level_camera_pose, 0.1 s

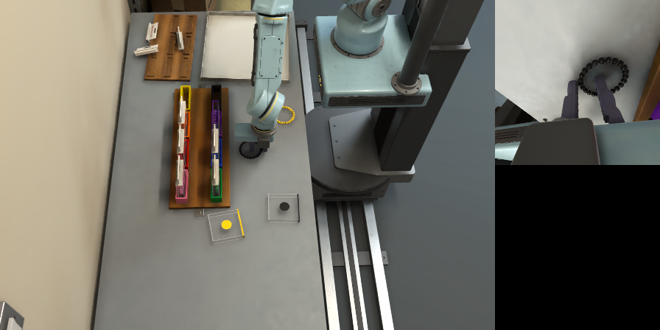R 46 1268 851, 0 100 0, -100 0 4, 25. Base. Camera 1281, 0 85 53, 100 0 0
R512817463500600500400500504025 B500500500

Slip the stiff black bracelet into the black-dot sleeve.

R512817463500600500400500503000
